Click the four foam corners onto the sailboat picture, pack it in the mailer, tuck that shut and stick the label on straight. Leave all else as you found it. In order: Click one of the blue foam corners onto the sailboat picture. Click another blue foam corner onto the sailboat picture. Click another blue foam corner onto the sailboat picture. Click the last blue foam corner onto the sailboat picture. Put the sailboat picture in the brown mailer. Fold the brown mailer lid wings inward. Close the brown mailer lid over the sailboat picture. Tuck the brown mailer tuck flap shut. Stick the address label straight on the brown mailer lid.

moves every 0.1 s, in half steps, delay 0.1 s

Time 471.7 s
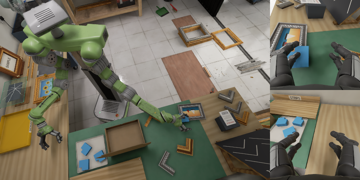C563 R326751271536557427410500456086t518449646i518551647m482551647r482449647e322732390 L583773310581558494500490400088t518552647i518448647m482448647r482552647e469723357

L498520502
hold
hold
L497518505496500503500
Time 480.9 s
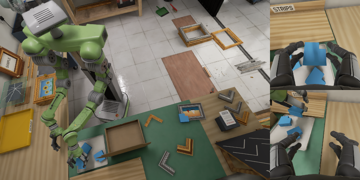C563 R344761269537558427411500455086t518449646i518551647m482551647r482449647e325735392 L381754239502573432400500498065t518541646i518460647m482458646r482542647e408723351

R552500495500496500500e508502488 L552416574504548501500
R552500493 L559426577504550501500
R553500490500496500500 L567436577504552499500m500502500
R557500492 L573446578502552500500r500498500
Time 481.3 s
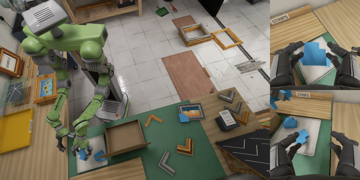C563 R355761268538558428412500453086t518449646i518551647m482551647r482449647e327735390 L392737255478574437406500533065t518541646i518460647m482458646r482542647e418722362

R561498491500496500500 L586460574502548500500e536490530
R566494492 L598476568502542500500e532494519
R564494493500496500500 L608494556500532500500e530500509
R561494491 L614508545500520500500m500502500e529506503
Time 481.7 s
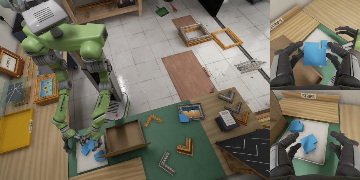C563 R369761265540558429413500451086t518449646i518551647m482551647r482449647e330734386 L410730270459574447421500562066t518541646i518460647m482458646r482542647e425720369

R559494491498496498500e510498486 L614518536e527506503
R559494491 L613524530500500500500m500503500r500498500e524502508
R558492494 L615530530500490500500e520506511
R556492494500498500500 L613532530500480500500
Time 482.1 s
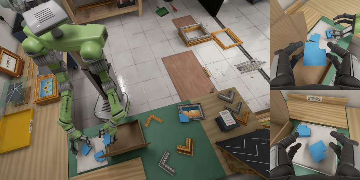C563 R382760263541557429414500449086t518449646i518551647m482551647r482449647e333733382 L434734277456573448424500565066t518541646i518460647m482459647r482542647e431721371

R556492494 L611534527500472500500r500497500
R556490494500498500500 L608536525500466500500
R556492494 L608540525500462500500
R552492495500498500500 L600538525500462500500
